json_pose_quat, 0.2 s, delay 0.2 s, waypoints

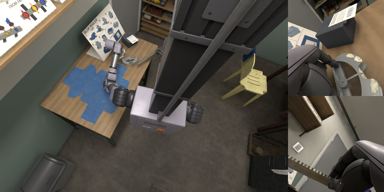R 666 64 904, 60 79 -10, 6 9 99, 0, tips 15 38 124, 21 52 125, 5 54 125, -12 56 121, -29 50 109. L 601 426 854, 1 -2 -100, -100 -1 -1, 57, tips 16 3 125, 25 -94 128, 5 -44 74, -11 -40 66, -27 -38 60. Base. Camera -300 98 1940, 43 -1 -90, 20 -97 10
{"right": {"position": [0.666, 0.064, 0.904], "rotation": [0.216, 0.234, 0.704, 0.635], "gripper": 0.000, "thumb": [0.015, 0.038, 0.124], "index": [0.021, 0.052, 0.125], "middle": [0.005, 0.054, 0.125], "ring": [-0.012, 0.056, 0.121], "little": [-0.029, 0.050, 0.109]}, "left": {"position": [0.601, 0.426, 0.854], "rotation": [0.005, 0.712, -0.702, 0.010], "gripper": 0.057, "thumb": [0.016, 0.003, 0.125], "index": [0.025, -0.094, 0.128], "middle": [0.005, -0.044, 0.074], "ring": [-0.011, -0.040, 0.066], "little": [-0.027, -0.038, 0.060]}, "base": [0.000, 0.000, 0.000]}

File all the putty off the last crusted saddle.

{"right": {"position": [0.665, 0.064, 0.903], "rotation": [0.216, 0.234, 0.703, 0.635], "thumb": [0.025, 0.074, 0.104], "index": [0.020, 0.035, 0.116], "middle": [0.005, 0.041, 0.117], "ring": [-0.012, 0.050, 0.119]}, "left": {"position": [0.598, 0.425, 0.841], "rotation": [0.000, 0.710, -0.704, 0.014], "gripper": 0.014, "thumb": [0.016, -0.031, 0.126], "index": [0.022, -0.062, 0.126], "middle": [0.005, -0.044, 0.072], "ring": [-0.011, -0.040, 0.063], "little": [-0.027, -0.038, 0.057]}, "base": [0.000, 0.000, 0.001]}
